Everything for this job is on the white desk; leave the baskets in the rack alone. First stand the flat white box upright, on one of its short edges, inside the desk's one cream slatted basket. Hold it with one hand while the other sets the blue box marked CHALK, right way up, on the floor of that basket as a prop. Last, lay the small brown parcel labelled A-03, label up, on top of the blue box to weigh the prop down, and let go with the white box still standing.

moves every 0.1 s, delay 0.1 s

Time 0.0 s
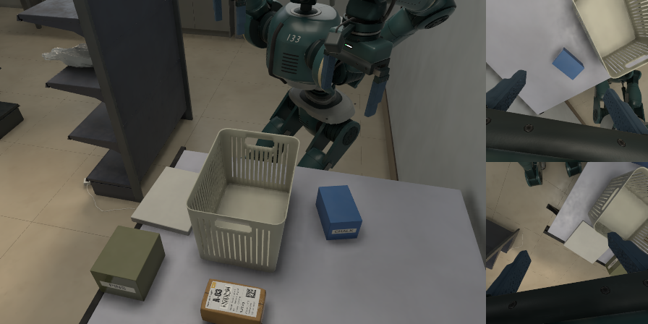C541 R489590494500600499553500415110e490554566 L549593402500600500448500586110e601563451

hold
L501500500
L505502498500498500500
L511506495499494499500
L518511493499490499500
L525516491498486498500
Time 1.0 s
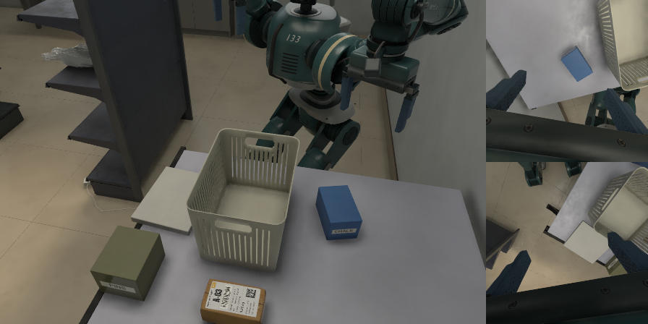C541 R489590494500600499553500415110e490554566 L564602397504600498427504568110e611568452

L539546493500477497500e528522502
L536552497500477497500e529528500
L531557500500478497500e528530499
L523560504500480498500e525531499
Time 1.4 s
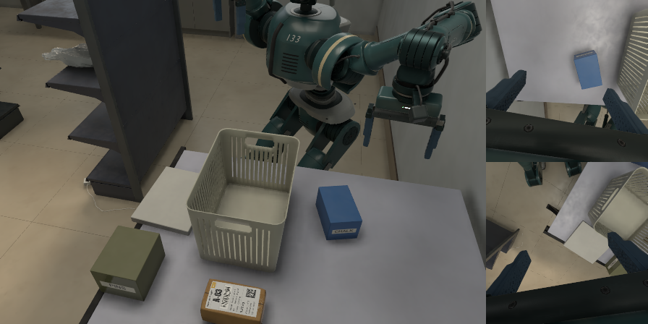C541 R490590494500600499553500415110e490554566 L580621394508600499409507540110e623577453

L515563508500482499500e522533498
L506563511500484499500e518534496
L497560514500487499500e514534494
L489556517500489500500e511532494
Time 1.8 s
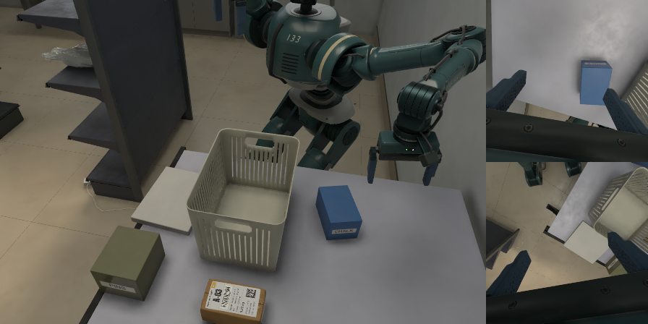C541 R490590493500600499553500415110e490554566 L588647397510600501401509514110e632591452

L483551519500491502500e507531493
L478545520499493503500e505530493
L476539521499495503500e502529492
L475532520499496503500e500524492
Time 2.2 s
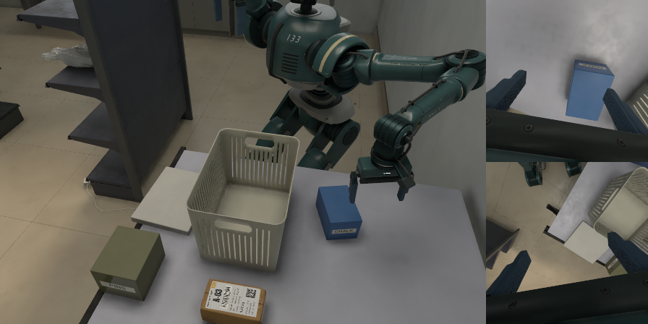C541 R490590493500600499553500415110e490554566 L581669404508600502400508500110e636604449

L476525519499497503500e499519493
L478520517499498504500e499516495
L481515515e497513494
L485511511500499503500e498509496
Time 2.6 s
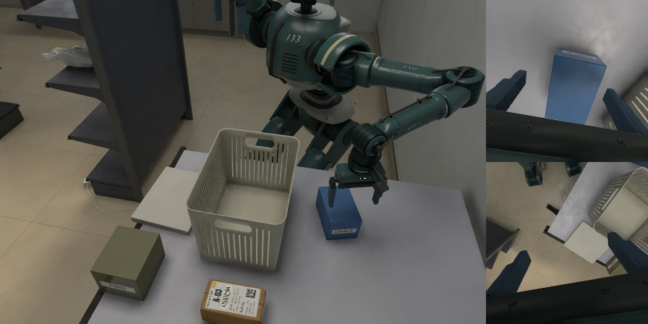C541 R490590493500600499553500415110e490554566 L572681412503600500400503495110e635612446

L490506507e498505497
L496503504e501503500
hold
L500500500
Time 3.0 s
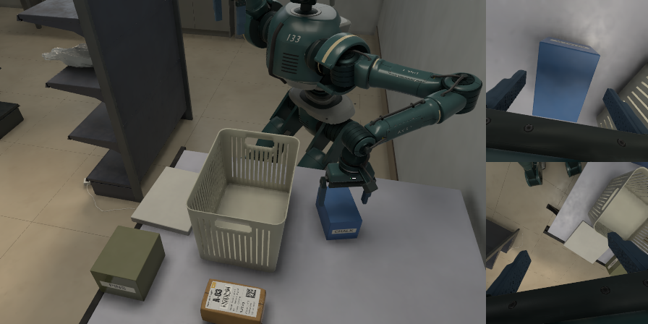C541 R490590494500600499553500415110e490554566 L567684416501600500400501494110e635615444

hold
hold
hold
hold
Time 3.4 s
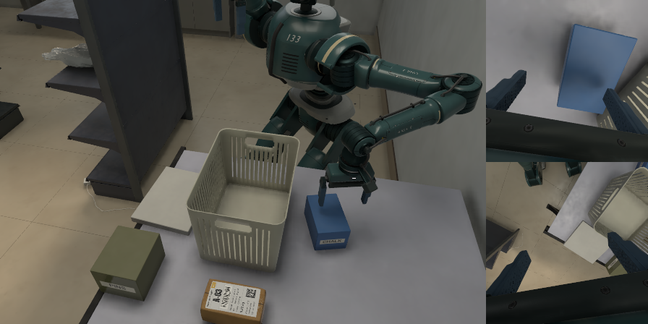C541 R490590493500600499553500415110e490554566 L567684416501600501400501494110e635615444

L488500490499499501500
L478501480
L477508477
L485518480
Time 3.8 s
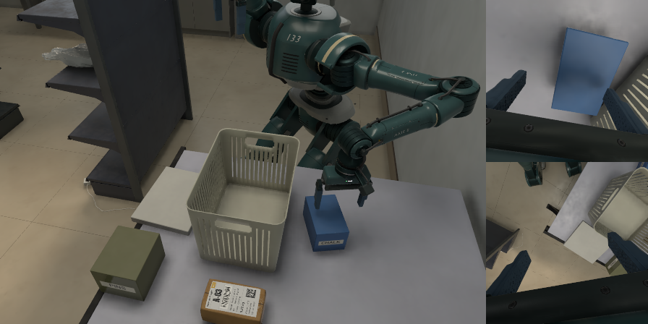C541 R490590494500600499553500415110e490554566 L563684412500600500400500493110e631617440

L492529488
L498535496500500499500
L500531500
L500522500
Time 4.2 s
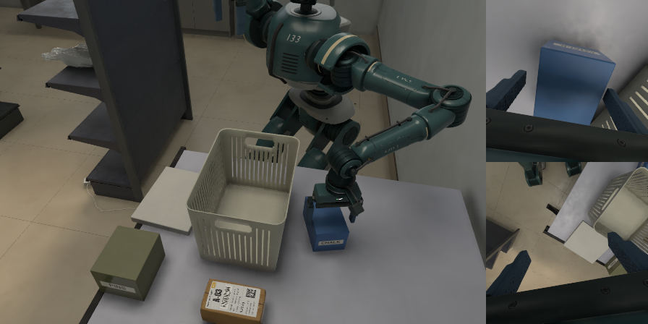C541 R490590493500600499553500415110e490554566 L558695406500600500400500493110e624619434

L500512500
hold
hold
L500500500500500500473
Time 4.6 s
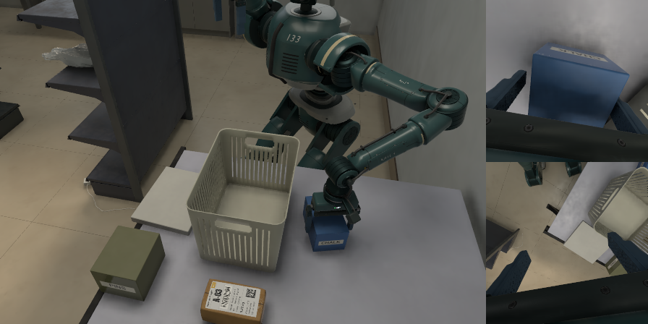C541 R490590493500600499553500415110e490554566 L558701406501600500400501493110e623619433

L500500500
hold
hold
hold
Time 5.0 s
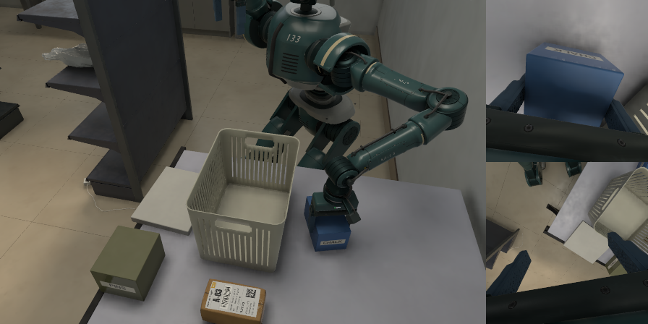C541 R490590493500600499553500415110e490554566 L558701406500600500400500493090e623619433

hold
hold
L500500500500500500494
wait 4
R492511492498498502460 L500490500
R484522484496495504460 L499479498
R477533476494492505460 L496466492500501500500
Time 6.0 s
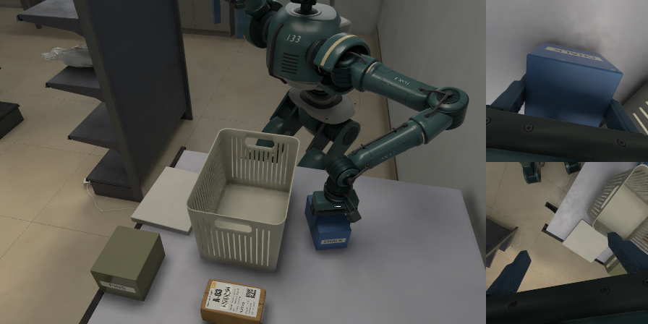C541 R488592491498600498554499416110e489554566 L559698406501600500400501493089e623619433

R474537473493491505500e487510491 L494459485501503499500
R472539471493491506500 L491456479501505498500
R472539470493491507460 L489456475502506498500
R472539470492491507464 L489456473502506498500
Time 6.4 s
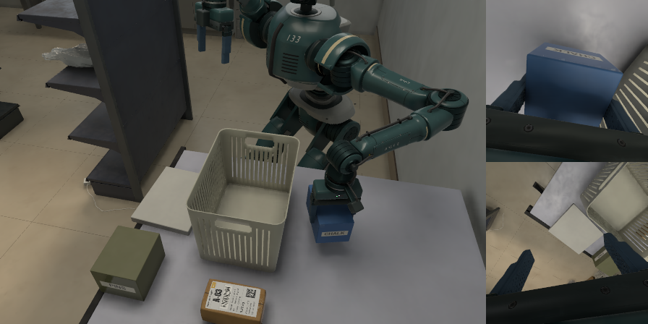C541 R477608480491599488565497424095e484559562 L556681399502600501400502498089e622619433

R473539470492491507500 L490456473501506499500
R472539471492491507500e487516486 L491455473500506499500
R473539471492491506500e488517485 L492455474500507499500
R473539470492490506500 L493455474500507500500
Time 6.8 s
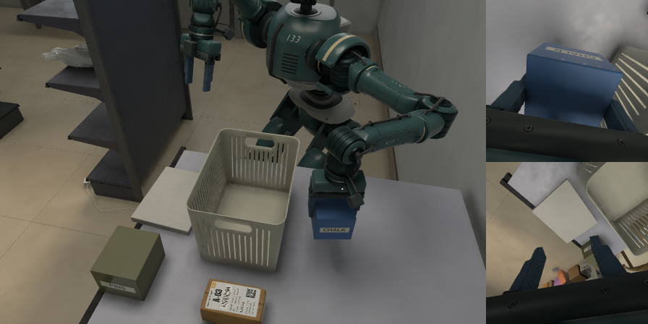C541 R465624468484596476574496433063e478565556 L552663388504600503400504507089e613621427

R474538471493491506500 L494456476499506501500
R478532475494492506500 L497463480499505501500
R482524480495494505500e495512493 L498471485499504501500e485490495
R484521483495495504500e488520492 L499474487499504501500e490483497
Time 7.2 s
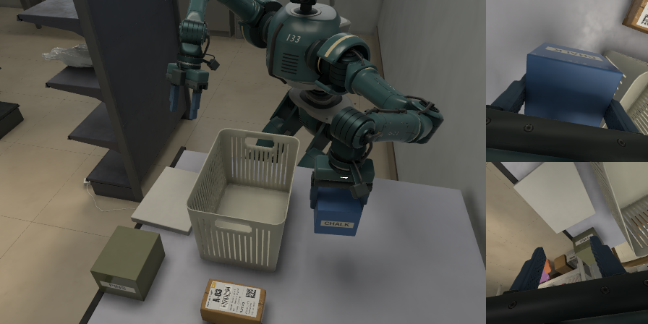C541 R455639457480592466582497443063e472575550 L550647379503600502401502516089e602621422

R483523481495495504500e485526493 L499474487498504501500e492480500
R478531477494493505500e482535490 L500474487498504502500e492480499
R478532475494492506500e486535488 L500478490e493483500
R482528479494493505500e490530489 L500488495499501501500
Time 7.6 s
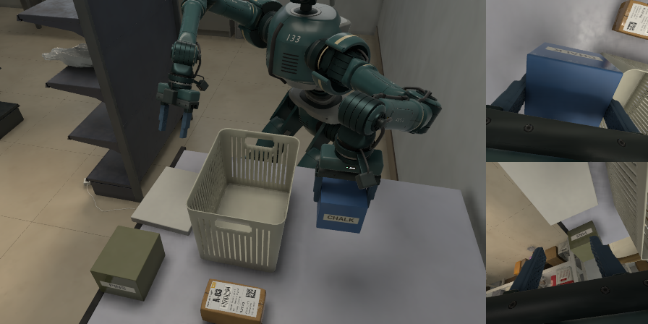C541 R447650448478588457587498451063e467585545 L549636374500600500402500522089e598613421

R488518485496496503500e496520493
R494508493498498501500e499509496
hold
hold
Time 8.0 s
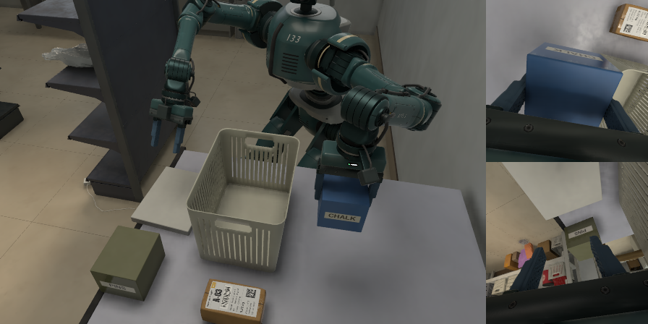C541 R443656443477585452590499456063e464594542 L549635373500600499403500522089e597611421

hold
R499501500 L500500500
R499505500e500504500 L500504500e499504500
R500512500e500511500 L500511500e499510500
R501518500e500517500 L501517500e500517500
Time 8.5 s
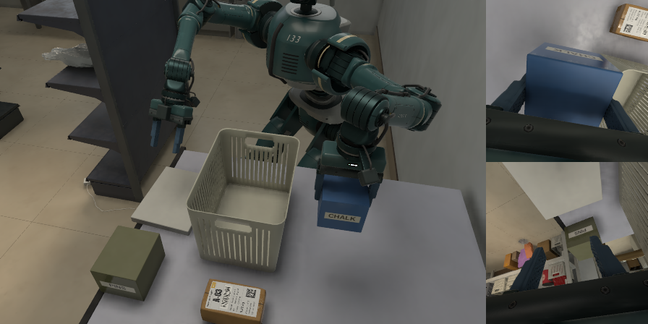C541 R442657443477585452590499456063e464595542 L549635373500600499403500522089e597612421

R501523500e500521500 L501522500e501520500
R500526500e500522500 L500525500e501522500
R500523500e500521500 L500522500e500521500
R500519500e500520501 L500519501e499520500
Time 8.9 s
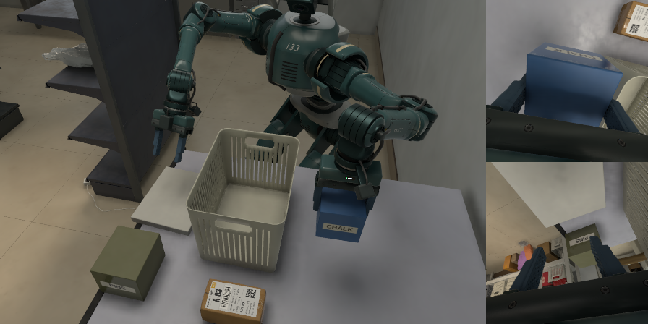C541 R443666443477585452590499456063e464603542 L549645373500600499403500522089e598620421

R500520501e500521501 L500521501e499521500
R500522501e500522501 L500522500e499522500
R499524500e500523500 L499523500e499523500
R500521500e500522500 L500520500e498522500
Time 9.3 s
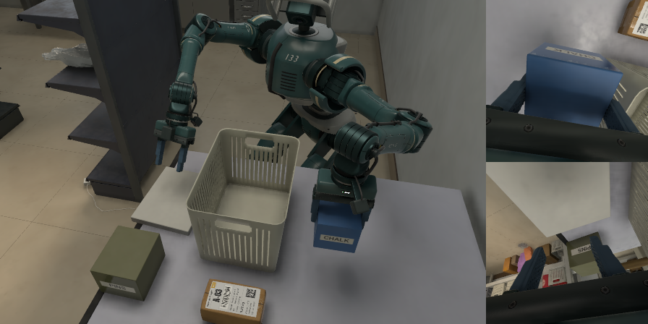C541 R443675443477585452590499456063e464612542 L549654373500600499403500522089e598629421

R500523500e500523500 L500522500e499522500
R500523500e499523500 L500522500e499522500
R500521500e500521500 L500520501e499521500
R500521500e500521500 L500520501e499521500
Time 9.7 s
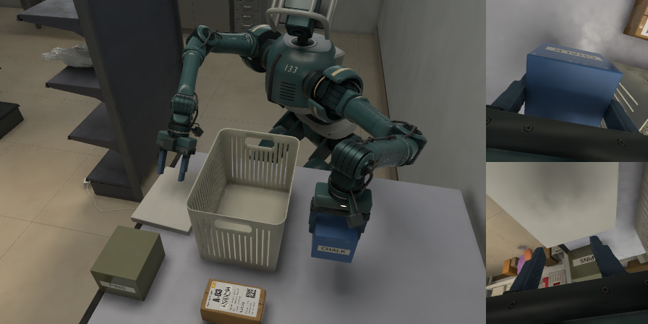C541 R443685443477585452590499456063e464622542 L549663373500600499403500522089e598639421

R500520500e500521500 L500520500e499521500
R500521500e500521500 L500520500e499520500
R500519500e500521501 L500519500e499520500
R500515500e500519501 L500515500e497519500
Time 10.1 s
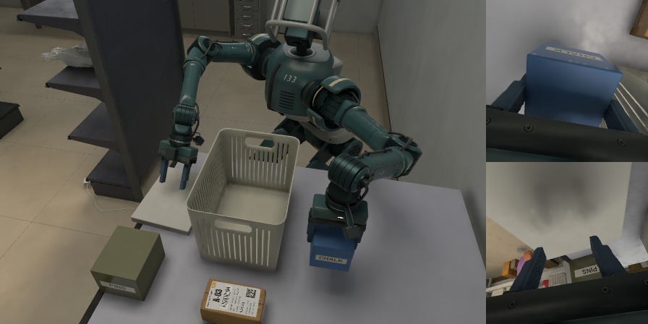C541 R443694443477585452590499456063e464631542 L549672373500600500403500522089e598647421

R500509500e500513501 L500509500e497513499
R500504500
L500500501
hold
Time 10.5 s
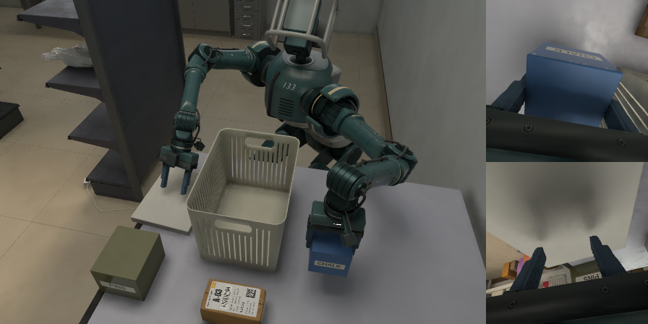C541 R443698443477585452590499456063e464636542 L549676373500600500403500522089e597653421

hold
hold
R500509498e498509498
R500517495499500501500e497515496
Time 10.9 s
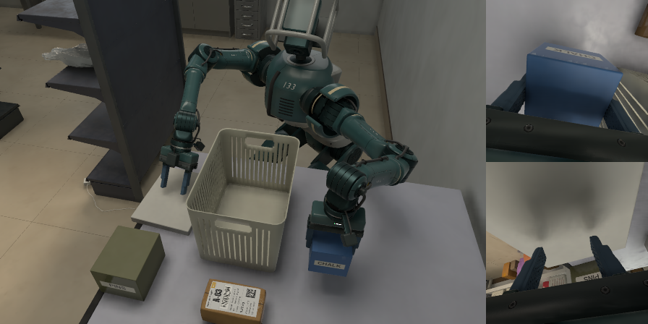C541 R443698443477585452590499456063e464636542 L549677373500600499403500522089e598653421

R501519496e497514496
R501513500 L500499500
R503507508
R506507517501501499500
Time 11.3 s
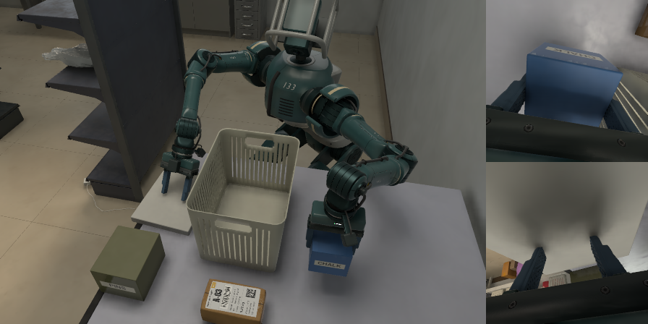C541 R443703442476584451590500456063e463640541 L549676373500600499403500522089e597653421

R510507528502502499500
R512507536502503499500
R514507541502503499500
R514507541502503499500
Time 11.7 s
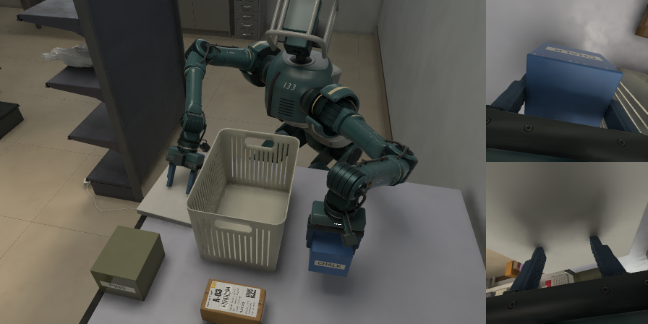C541 R446703451475584451589500454063e461632548 L549677373500600499403500522089e597653421

R514507541502503499500
R514507542502504499500
R515507543502504499500e497485524
R515507542502503499500e496488524
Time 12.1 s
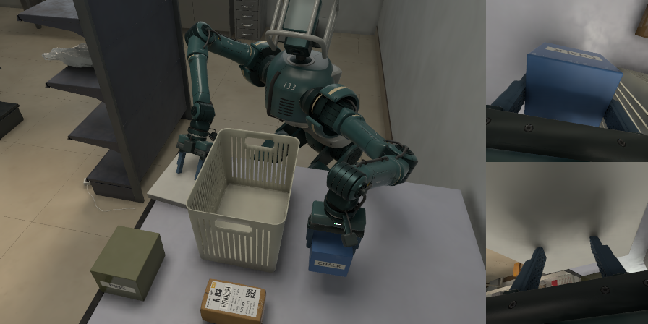C541 R452703466473583452587500451063e461621558 L549677373500600499403500522089e597653421

R514507540502503499500e495491523
R513507538502503498500e492497522
R511507531502503498500e492500518
R508507523e495500512
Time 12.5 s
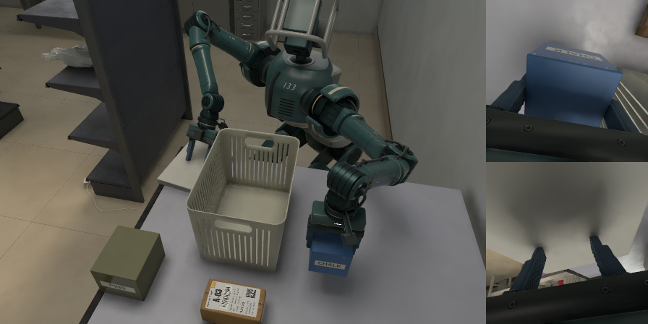C541 R458703482471583453585500448063e459617569 L549677373500600499403500522089e597653421

R505507514
hold
hold
hold
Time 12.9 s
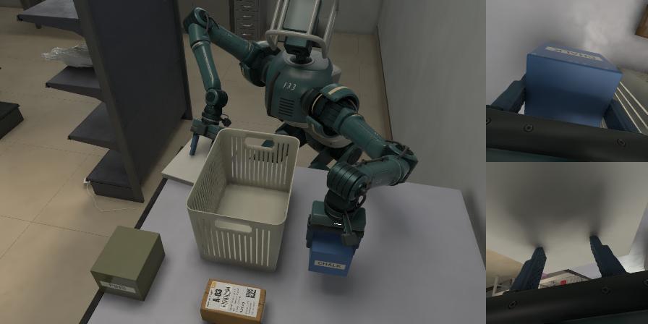C541 R460703487471583453585500447063e458616572 L549677373500600499403500522089e598653421

R500498505
R497490509501500495500
R491483517497498488500
R485482525493497481500
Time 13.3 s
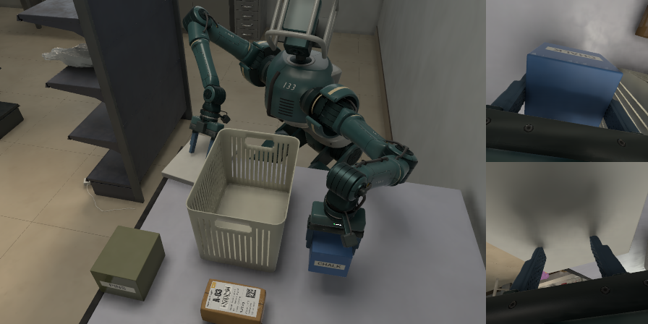C541 R459701489475585454585496447063e458616575 L549677373500600500403500522089e598653421

R483487530490496478500
R483490531489496477500
R485494530490495476500
R485497529490495476500
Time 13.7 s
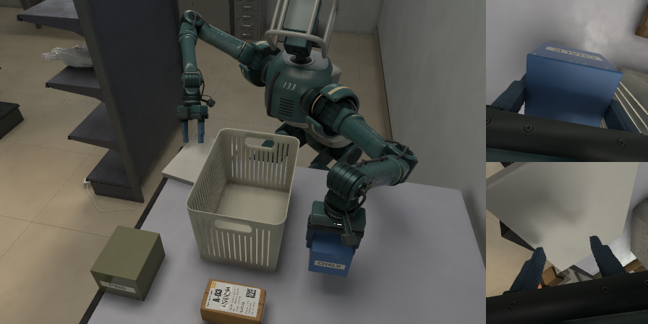C541 R452695502504581441581463454063e448628603 L549677373500600500403500522089e598653421

R488501527490495477500
R491503525490495477500
R494504519492496481500
R497505513494497485500e501539515
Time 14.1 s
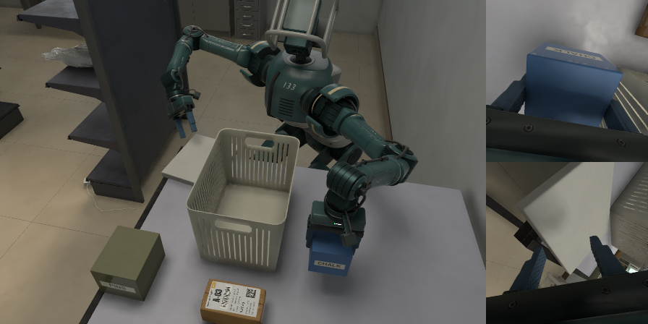C541 R448696513533566432566433467063e446649622 L549677373500600499403500522089e598653421

R499505509495497487500e500546510
R498506510495498487500e503551507
R499506510494498487500e506552505
R499507510494498487500e509554502
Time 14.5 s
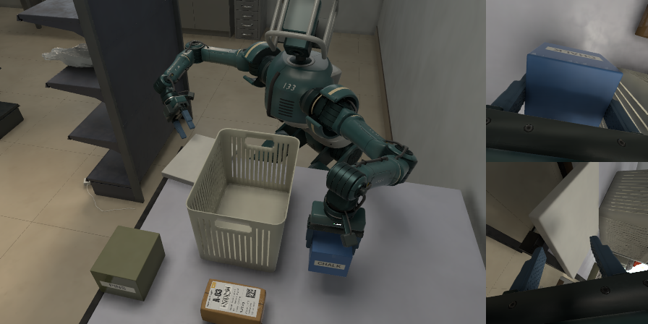C541 R447698518546553429553419475063e446667627 L549677373500600499403500522089e597653421

R499508509494497487500e511551499
R500508510494497485500e514553495
R501510512492497482500e519557492
R501513513491497479500e523558488
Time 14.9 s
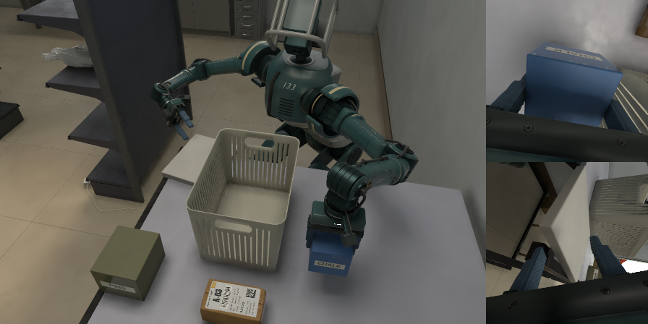C541 R446701522558536427537408484063e451689626 L549677373500600500403500522089e598653421

R501514514491496477500e525553484
R501513513492496479500e523543484
R501511510493497483500e519531486
R501507506494498488500e513520490
